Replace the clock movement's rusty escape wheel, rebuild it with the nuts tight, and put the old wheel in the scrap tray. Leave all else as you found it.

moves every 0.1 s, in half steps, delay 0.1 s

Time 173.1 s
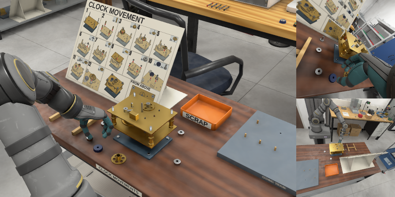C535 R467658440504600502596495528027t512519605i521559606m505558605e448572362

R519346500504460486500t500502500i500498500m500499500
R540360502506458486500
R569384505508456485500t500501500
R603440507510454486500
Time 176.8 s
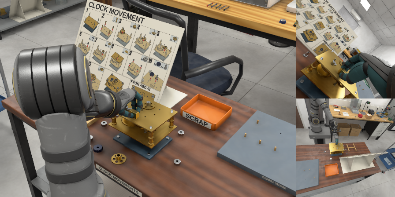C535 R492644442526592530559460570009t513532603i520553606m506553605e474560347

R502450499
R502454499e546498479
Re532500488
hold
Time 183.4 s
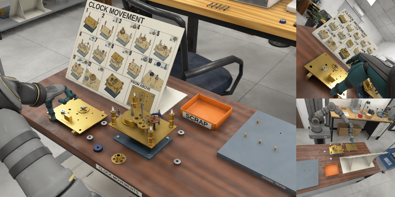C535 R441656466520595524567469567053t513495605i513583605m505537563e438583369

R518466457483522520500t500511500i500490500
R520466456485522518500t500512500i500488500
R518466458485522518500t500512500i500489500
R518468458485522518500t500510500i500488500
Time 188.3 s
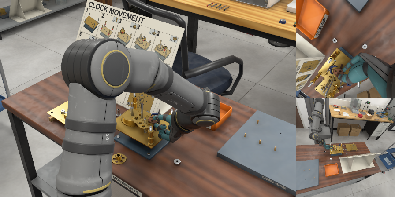C535 R509651440434519573513598486004t512527605i513550606m505537562e483569372

hold
hold
R504500499
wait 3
Rt500504500i500496500
Rt501506500i501494500
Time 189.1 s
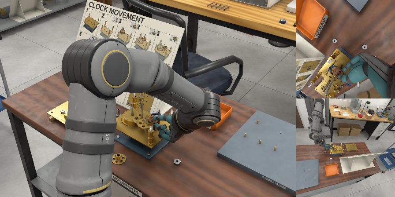C535 R509652440434519573513598486003t512527605i513550606m505537562e483569372

Rt500506500i501493500
Rt500506500i501494499
Rt500502500
Rt501505498i501493498m500500499
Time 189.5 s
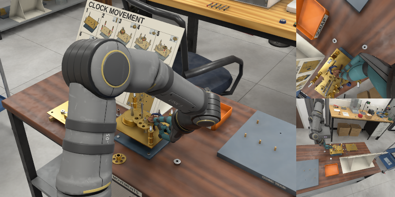C535 R509652440434519573513598486000t513533605i514544606m505537562e483569372

Rt501510496i501491497m500500497
Rt501511495
Rt501512496i502490496m500500497
Rm500500497
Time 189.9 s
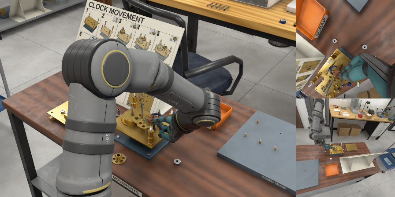C535 R509652440434519573513598486000t513534604i514543606m505537560e483569372

hold
Rt501510497m500500497
R502496499
R502492499
R502486499t501510496i501489496m500500498
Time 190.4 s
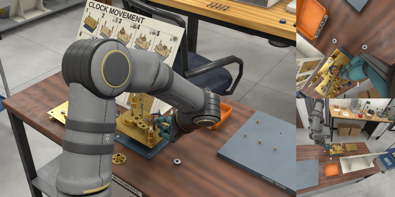C535 R509651440434519573513598486000t513534605i515544606m505537556e483569372

R502484499
R504484499
R505486496m500501498
R510488491
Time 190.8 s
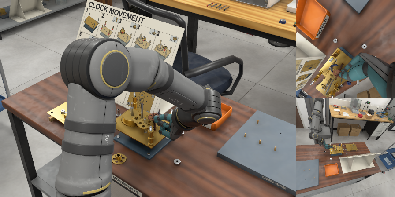C535 R509649440434519573513598486000t513534604i514544606m505537554e483568370

R515492482
R523494474
R531496467
R535496464e508502499
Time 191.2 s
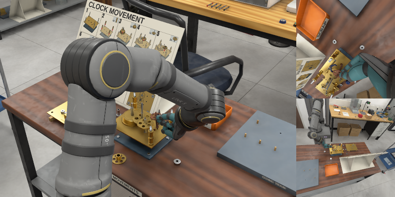C535 R511648438434519573513598486000t513534604i514544606m505538553e484568369

R535498464
R526498471
R517498482
hold
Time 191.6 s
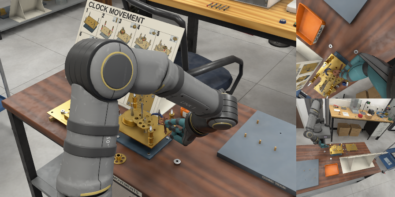C535 R517647432434519573513598486000t513534604i514544606m505538553e485568369

hold
hold
hold
R503470501495490491500
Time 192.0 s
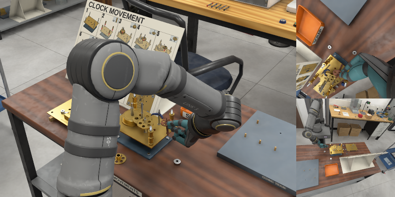C535 R517647431434519573513598486000t513534604i514544606m505538553e486568369

R504436505488478483500
R504398507480466471500
R505376509476458464500
R505362509472454459500
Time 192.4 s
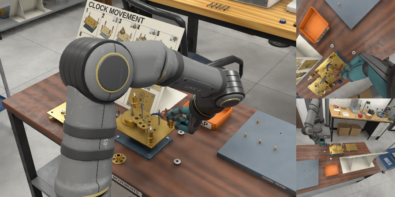C535 R518637431428532562526595481000t513534604i514544606m505538553e484566365

R506364511472452459500
R511388520474452458500
R517424532476452457500
R530480554480452456500e499546582
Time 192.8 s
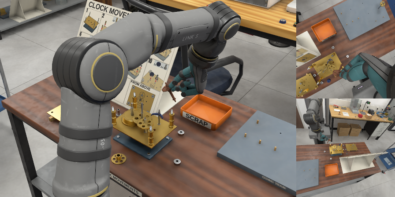C535 R519616433426558534554581478000t513534604i514544606m505538553e482565364

R541530569483452455500
R549566581491450452500
R553582586495450451500
R553586588501450449500
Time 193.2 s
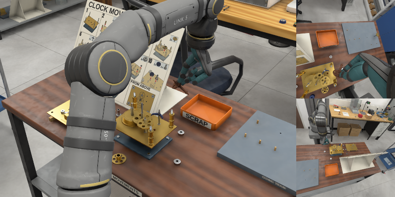C535 R526621443439579508578562490000t513534604i514544606m505538553e482574378

R553588588503450449500
R553588588507450449500
R553590586509450451500
R553590586514450451500
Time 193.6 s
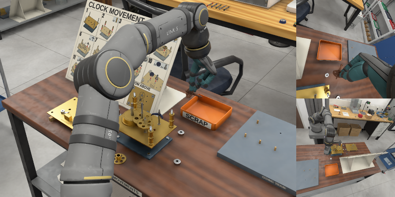C535 R536636458464593495592536516000t512534604i514544606m505538553e483584388

R551590582518452450500
R547582573518456457500
R540572559516462464500
R527560538511474475500
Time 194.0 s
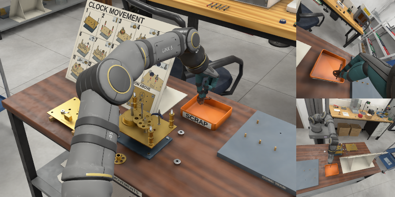C535 R545651471492600496590509543000t512534604i514544606m505538552e482592394

R514552519
R506548506
R503544501
R502544499
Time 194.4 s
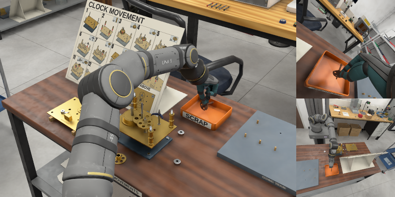C535 R547660475500600499586500551000t512534604i514544606m505538553e482596396

R501540497
R501528497
hold
hold
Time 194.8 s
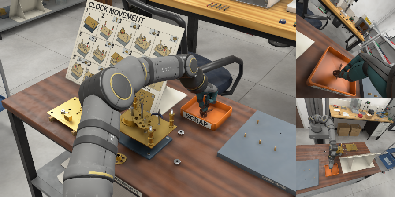C535 R547666475500600500586500551000t512534604i514544606m505538553e482599397

Rt503510497
hold
hold
Rt501505498i501494498
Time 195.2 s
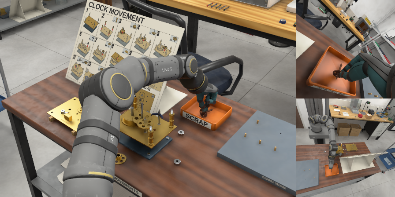C535 R547666475500600500586500551000t513534604i514544606m505538553e482599397

Rt499500500i500499500
Rt500499500i500501500
R500498500t500498500i500501500
R500480500t501498500i500502500
R503460497501502502500t500501500i500499500
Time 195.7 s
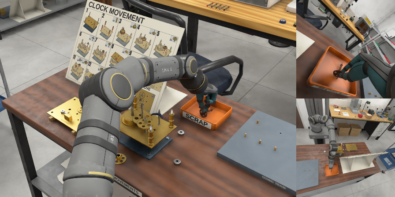C535 R547666475500600500586500551000t512532605i514545606m505538553e482599398

R511448488500514506500t500496500i499506500m500500501
R523452474498528513500t500497500i499503500m500499504
R546466452495554525500t500494500i499505499m500500505
R564480431494578535500t500501500i500500499m500500505
